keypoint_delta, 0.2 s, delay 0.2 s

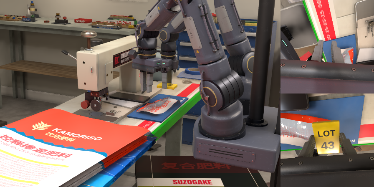R 130 498 1900, 0 100 0, 40 -1 92, 54. L 33 438 1600, 0 100 0, -73 0 69, 18. Base. Camera 586, 1 28 96, 100 -2 0

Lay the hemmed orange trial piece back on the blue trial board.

R471509433503499508496500492 L496498487500499499500499499 B500500500
